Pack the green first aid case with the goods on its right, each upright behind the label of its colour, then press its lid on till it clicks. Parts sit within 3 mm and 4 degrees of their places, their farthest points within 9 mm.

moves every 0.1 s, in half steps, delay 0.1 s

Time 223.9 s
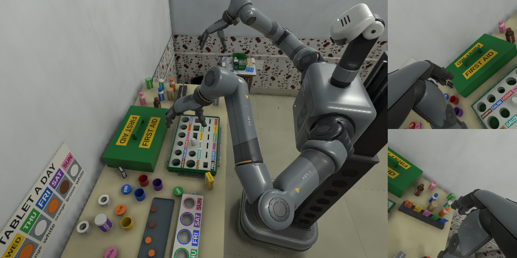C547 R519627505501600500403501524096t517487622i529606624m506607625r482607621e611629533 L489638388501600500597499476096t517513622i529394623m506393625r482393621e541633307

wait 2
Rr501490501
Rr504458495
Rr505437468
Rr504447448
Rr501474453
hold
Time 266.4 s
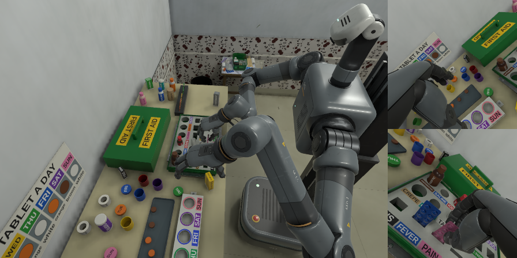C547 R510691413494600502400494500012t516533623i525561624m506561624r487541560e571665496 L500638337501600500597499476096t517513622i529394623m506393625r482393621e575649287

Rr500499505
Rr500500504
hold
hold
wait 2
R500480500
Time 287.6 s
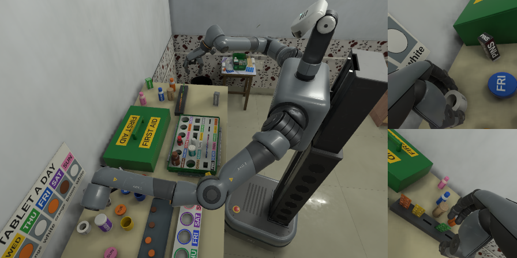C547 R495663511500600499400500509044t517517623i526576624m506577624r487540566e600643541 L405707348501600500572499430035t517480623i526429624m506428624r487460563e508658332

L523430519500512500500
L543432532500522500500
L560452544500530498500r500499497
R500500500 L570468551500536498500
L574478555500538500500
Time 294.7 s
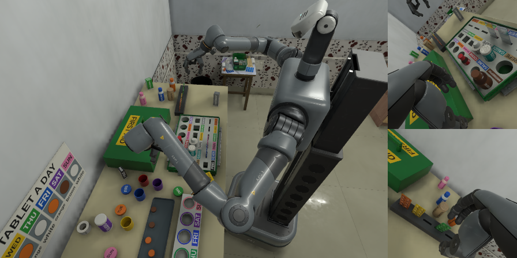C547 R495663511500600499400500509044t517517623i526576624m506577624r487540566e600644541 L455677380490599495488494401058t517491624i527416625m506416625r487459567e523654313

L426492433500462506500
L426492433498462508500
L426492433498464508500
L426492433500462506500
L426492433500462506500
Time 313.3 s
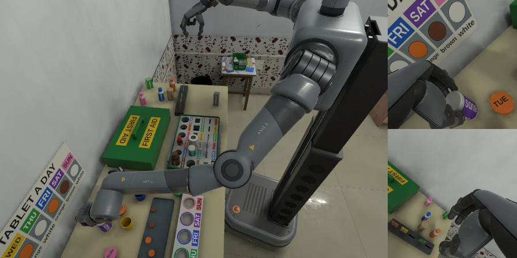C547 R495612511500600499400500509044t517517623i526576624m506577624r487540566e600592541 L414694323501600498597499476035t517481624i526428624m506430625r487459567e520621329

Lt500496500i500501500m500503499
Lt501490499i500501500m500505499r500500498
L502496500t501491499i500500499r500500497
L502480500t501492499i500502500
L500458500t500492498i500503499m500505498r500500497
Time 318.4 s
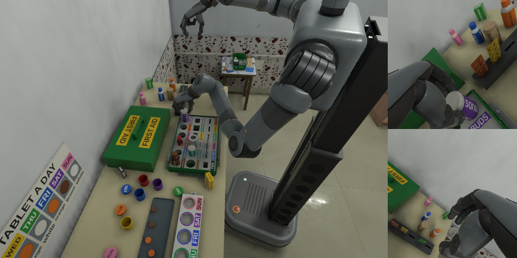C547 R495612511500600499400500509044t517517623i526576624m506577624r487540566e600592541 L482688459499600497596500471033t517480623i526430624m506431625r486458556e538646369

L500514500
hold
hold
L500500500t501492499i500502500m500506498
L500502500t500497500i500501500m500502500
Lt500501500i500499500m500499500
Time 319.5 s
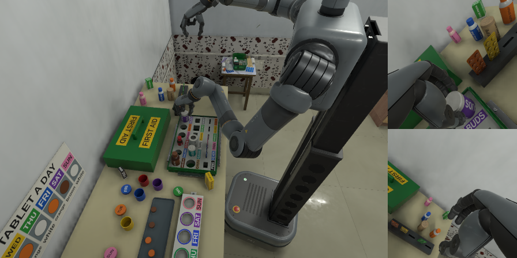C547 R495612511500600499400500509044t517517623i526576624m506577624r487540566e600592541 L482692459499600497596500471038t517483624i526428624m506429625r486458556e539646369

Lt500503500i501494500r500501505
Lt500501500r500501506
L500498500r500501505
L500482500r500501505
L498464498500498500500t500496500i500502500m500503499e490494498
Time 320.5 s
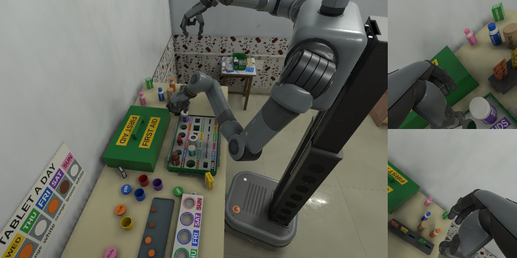C547 R495612511500600499400500509044t517517623i526576624m506577624r487540566e600592541 L475682450498600500598502482040t517482624i526425624m506425624r487460567e538646364

L437504420510470502500t500499500i500500501m500500501e503498466
L437504420510468502500t500495499i500502500m500502500r500500499e501498468
L439504418510468502500t500499500i500499500m500500501r500499500e503498474
L439502420510470504500t500496499i500503499m500503499r500500499e503496478
L439504420508470504500t500501500i500501500m500501500r500500501e499496482
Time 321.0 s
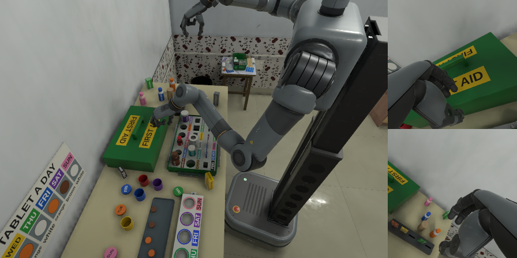C547 R495612511500600499400500509044t517517623i526576624m506577624r487540566e600592541 L458682428495600509599504512032t517477623i526428625m506428625r487460566e539645356

L437504418508468502500e497496486
L437504420510468502500e494496488
L437504418510470504500e490494490
L437502418510470504500e488492494
L437502420510468502500e482492497
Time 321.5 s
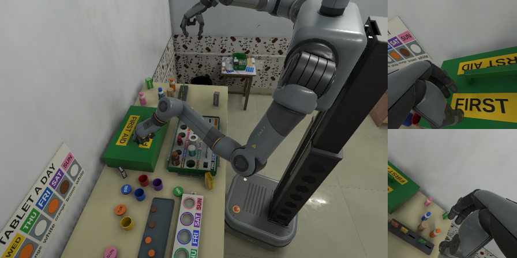C547 R495612511500600499400500509044t517517623i526576624m506577624r487540566e600592541 L440684406489598515591504540032t517477623i526429625m506429625r487460567e538644352

L439504420508468502500e478490499
L441504422508470504500
L441504426508472504500
L450508436508476502500
L462510449506480502500
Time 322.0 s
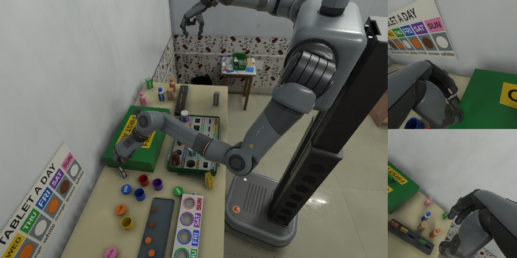C547 R495612511500600499400500509044t517517623i526576624m506577624r487540566e600592541 L425685386482597519578502563032t517477623i526429625m506429625r487460567e532641352

L479520469502488502500
L489526486500494502500
L496520496
hold
hold
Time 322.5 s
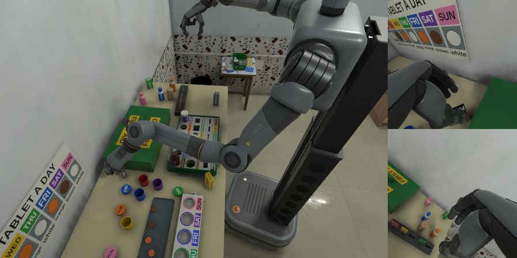C547 R495612511500600499400500509044t517517623i526576624m506577624r487540566e600592541 L417690377478596520569500572032t517477623i526429625m506429625r487460567e529640353

hold
L502512500500506500500
L502526502500510500500t500498500i500502500m500503500
L500534502t500496500i500505500m500505500
L500534500m500505500
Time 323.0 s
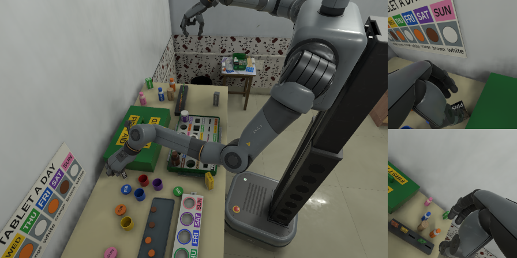C547 R495612511500600499400500509044t517517623i526576624m506577624r487540566e600592541 L417694377479596521572501569030t517477623i526430625m506431625r487460567e529640353

L500532500t500497500i500505500m500505500
L500526502t500497500i500505500m500505500
L500516502t500497500i500505500m500505500
Lt500497500i500505500m500505500
Lt500497500i500505500m500505500
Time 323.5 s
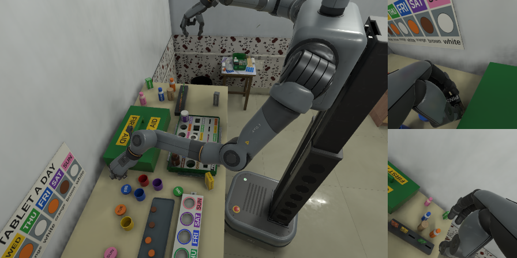C547 R495612511500600499400500509044t517517623i526576624m506577624r487540566e600592541 L417701377479596521572501569017t517472623i525438625m506438625r487460567e529640355

Lt500501500i500505500m500501500
Lt500498499i500501499m500501499
Lt500493499i500502499m500502499r500500498
Lt501488498i500502499m500505498r500500497
Lt501489498i500504499
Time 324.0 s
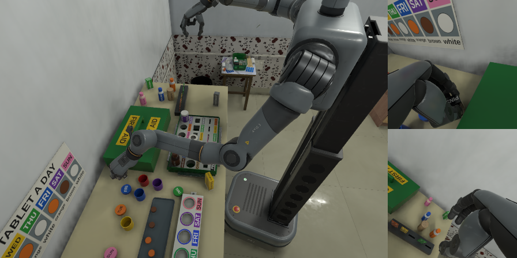C547 R495612511500600499400500509044t517517623i526576624m506577624r487540566e600592541 L417700377479596521572501569015t517471623i525440625m506440625r487460566e529640355

L500496498t501489497i500506498m500506497r500500497
L500480498i499507498m500507497r500500497e500496488
L504460498r500500497e503498480
L518440497500506500500m500506498r500500497
L538432491500510500500
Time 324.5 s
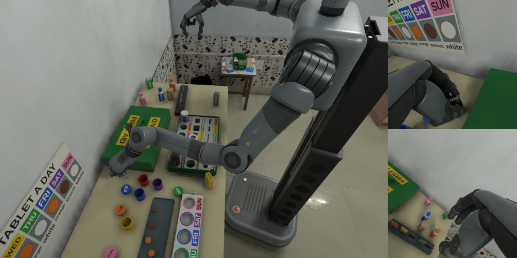C547 R495612511500600499400500509044t517517623i526576624m506577624r487540566e600592541 L418694377479596521573501569013t517470623i525440625m506441624r487460562e529640353

L567450484500518500500r500500497
L591476477500524500500
L601492476500528500500e591502425
L603498478500530498500r500499498e593490425
L603502484500530498500e592482433
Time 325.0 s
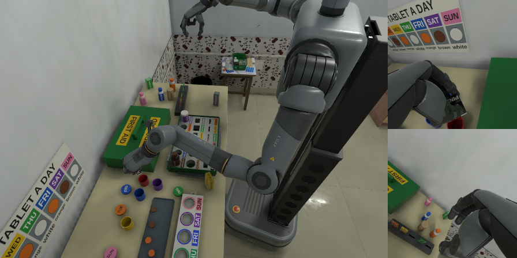C547 R495612511500600499400500509044t517517623i526576624m506577624r487540566e600592541 L436685372483595524583501555013t517470623i525440625m506441625r487460558e547642337

L602502490502530498500e590476439
L604502498502530498500r500498499e588470443
L606500506500530500500e584464449
L606502516500530500500e578460457
L601502522500530498500e569458464
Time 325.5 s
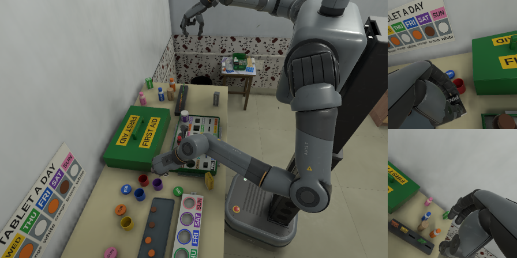C547 R495612511500600499400500509044t517517623i526576624m506577624r487540566e600592541 L468685371491596528596501527013t517470623i525440625m506441625r486457556e572635321

L597500529502528498500e561458472
L595500537502528498500e553460476
L593502541500528498500e547464480
L591504541500526500500e543464484
L577504535500522500500e534470489
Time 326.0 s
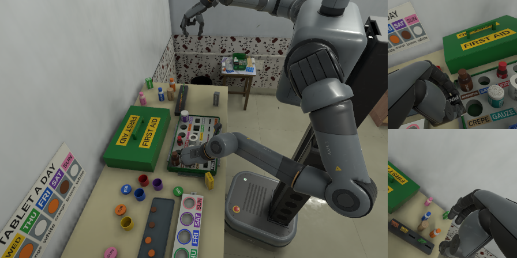C547 R495612511500600499400500509044t517517623i526576624m506577624r487540566e600592541 L495685380500596530600500501013t517470623i525440625m506441625r486457556e589625313

L561508526500518498500e526478493
L537518517502512498500
L520524509502508500500
L508518502
hold
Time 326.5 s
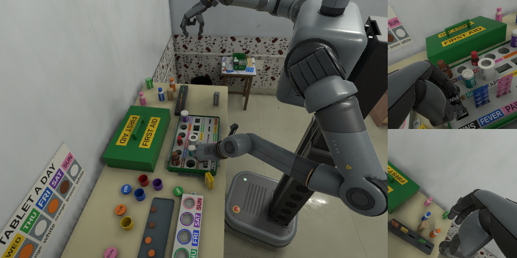C547 R495612511500600499400500509044t517517623i526576624m506577624r487540566e600592541 L507688386504595530599500488013t517470623i525440625m506441625r486457556e595620312

hold
hold
L498502500
L498506502502500502500
L498510502502502504500
L498512500502502504500
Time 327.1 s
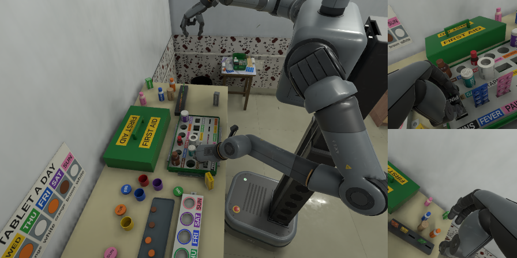C547 R495612511500600499400500509044t517517623i526576624m506577624r487540566e600592541 L507690386503595531599501488013t517470623i525440625m506441625r486457556e596620313

L498510500
L500510500
L500512500
L500512500
L500510500
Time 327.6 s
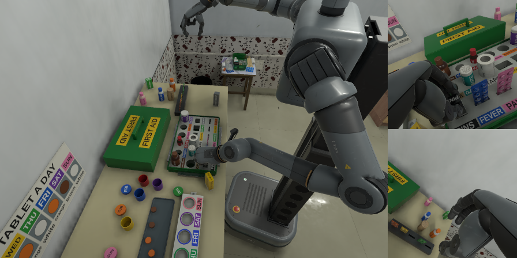C547 R495612511500600499400500509044t517517623i526576624m506577624r487540566e600592541 L507693386502595531599502487013t517470623i525440625m506441625r486457556e596622314

L500510500
L500510500
L500512500
L500512500
L500512500
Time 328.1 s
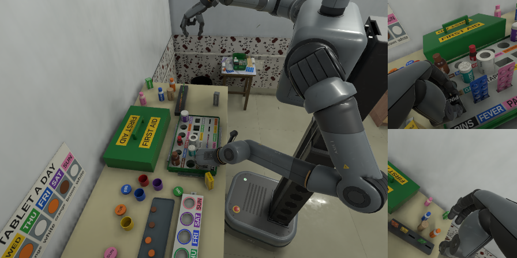C547 R495612511500600499400500509044t517517623i526576624m506577624r487540566e600592541 L507696386502595531599502487013t517470623i525440625m506441625r486457556e596623315

L500510500
L500510500
L500508500
hold
hold
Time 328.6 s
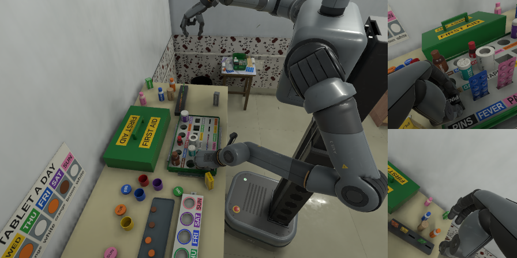C547 R495612511500600499400500509044t517517623i526576624m506577624r487540566e600592541 L507698386502595531599502487013t517470623i525440625m506441625r486457556e596624317

Lt501491498i500505499m500505499
L500502500t500496499i500502499m500502499
Lt500501500i500499500m500499500
Lt500501500
Lt500502500i500498500m500498500
Lt500502500i500498500m500498500
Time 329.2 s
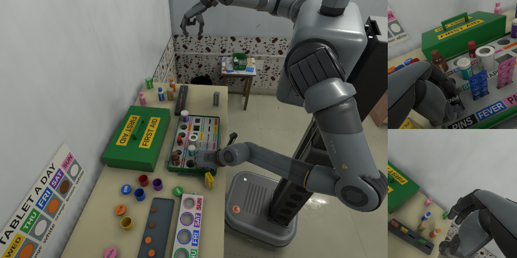C547 R495612511500600499400500509044t517517623i526576624m506577624r487540566e600592541 L507699386502595531599502487017t517472624i525439625m506439625r486457556e596624317

Lt500504500i500495500m500495500
Lt500505500i501492500m500492500r500501505
Lt500503500
Lt500501500r500501505
R502502500t500501500i500499500m500499500 L500496500t500499500r500501505
R508516496500492500500t500504500 L500482500r500501505
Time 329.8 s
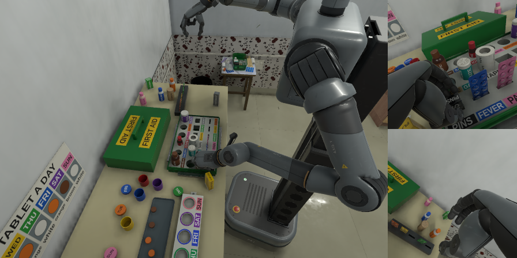C547 R495612511500600499400500509044t517517623i526576624m506577624r487540566e600592541 L507699386502595531599502487029t517477624i526431625m506431625r487458560e596624317

R516536493500482500500t500501500 L498462496r500501504
R526554489500472500500t500503500i500499500m500499500 L491446478496500500500
R530564487500464500500t500499500 L484438457494500500500r500501501
R533570485500462500500 L474444437492498500500
R533570483500462500500 L465458421490498500500e472436449
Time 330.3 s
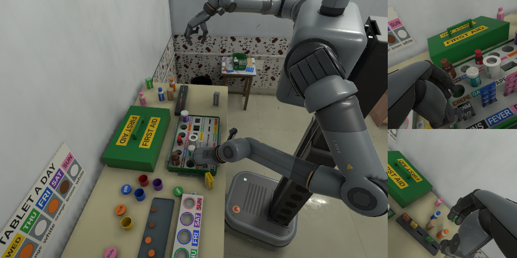C547 R500623509500600499401500489040t517519623i526575624m506576624r487540566e608594541 L504688381502596529599502487029t517476624i526430625m506431625r487460566e595618310

R533572483500462498500 L459466414488498500500e466432451
R531572485500462498500i500501500 L455468414488498502500
R533572485500462500500 L447468420486498501500
R533570485500462500500 L441468426486500499500
R532570487500462500500 L432468436486498499500
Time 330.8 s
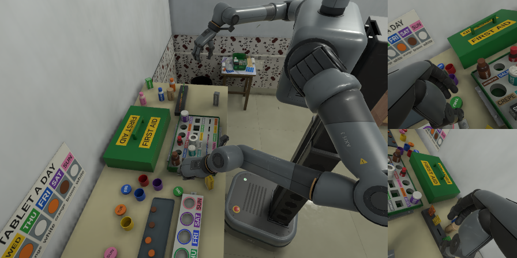C547 R509642504500600499411500454041t517518623i526576624m506576624r487540566e616598540 L493678358501598519599501489029t517476624i526430625m506431625r487460566e586601299

R533572485500462500500 L422468443486498501500
R533570485500462500500 L414468451486498501500
R533570485500462498500 L411468459486498499500e420464491
R533572485500462498500 L411470465486498501500e418464497
R530570487500462500500 L417472469488498502500e426470503
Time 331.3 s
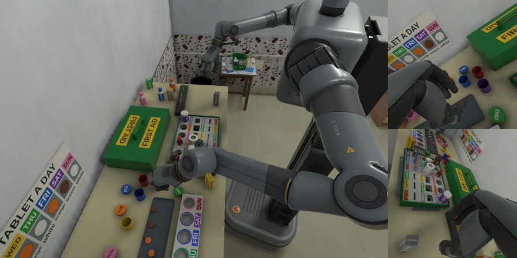C547 R518662500501600499433500426041t517518623i526576624m506576624r487540566e619602538 L471669343501600507599499490029t517476624i526430625m506431625r487460566e567590294

R532568487500464500500 L435476476492498502500
R528562487500466500500 L457484484494500500500
R522552489500474500500 L478492491496500500500
R516542493500484500500
R508524496500492500500
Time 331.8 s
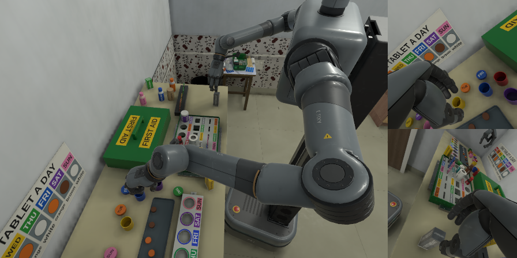C547 R526679496500600499460500409041t517518623i526576624m506576624r487540566e617609535 L455664337501600499600499491029t517476624i526430625m506431625r487460566e553583295

L502500500
hold
hold
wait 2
L500502500
hold
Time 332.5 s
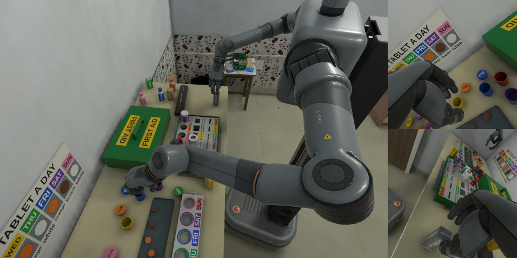C547 R527682496500600499463499407041t517518623i526576624m506576624r487540566e617610535 L455664337501600499600499491029t517476624i526430625m506431625r487460566e554584295

hold
hold
R500516500500494500500t500505500i500496500m500496500
R500532500500490500500
R500536500i500496500m500496500
R500532502500498500500t500504500i500496500m500496500
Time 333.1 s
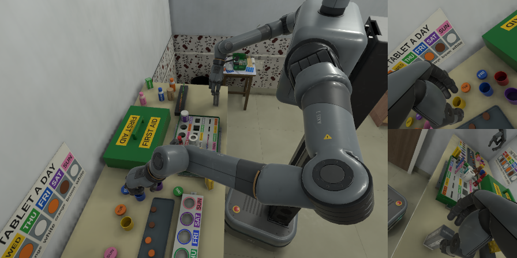C547 R527686495500600499467499406036t517521623i526573624m506573624r487540566e615612534 L455664337501600499600499491029t517476624i526430625m506431625r487460566e554584295

R502520500i500496500m500496500
Rt500503500i500496500m500496500
Rt500504500i500496500m500496500
R500500500i500496500m500496500
Rt500504500i500496500m500496500
